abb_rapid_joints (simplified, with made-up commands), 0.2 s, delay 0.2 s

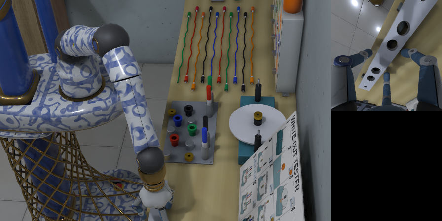R joints 49 53 -10 89 13 39 -63, 352 -427 23, 0 0 -100, 100 -4 0, 73, tips 0 -45 146, 39 22 146, -39 22 146. Torso joints 575. Base. Camera 544 -1331 1302, -11 72 -68, 99 8 -7
MoveAbsJ [48.6,52.8,-10.3,89.4,13.5,39.0,-63.2], v10, fine, tool0;
g_MoveTo 73.5;
Set_thumb [0.0,-44.8,146.4];
Set_index [38.7,22.4,146.2];
Set_middle [-38.7,22.5,146.1];
Set_torso [574.6];
Set_base [0.0,0.0,0.0];

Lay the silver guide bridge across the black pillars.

MoveAbsJ [48.7,53.5,-10.1,89.3,13.5,38.5,-63.2], v20, fine, tool0;
g_MoveTo 74.0;
Set_thumb [0.0,-45.0,146.5];
Set_index [38.9,22.6,146.2];
Set_middle [-38.9,22.7,146.2];
